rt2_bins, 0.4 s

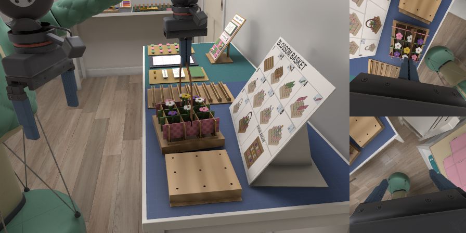R 646 -362 266, 0 0 -100, 0 -100 0, 110. L 793 36 243, 0 0 -100, -89 -45 0, 2. Camera 985 -756 516, -24 84 -48, 96 26 -3

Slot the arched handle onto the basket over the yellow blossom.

0 128 128 128 128 128 128 0 127 128 115 128 128 128 255
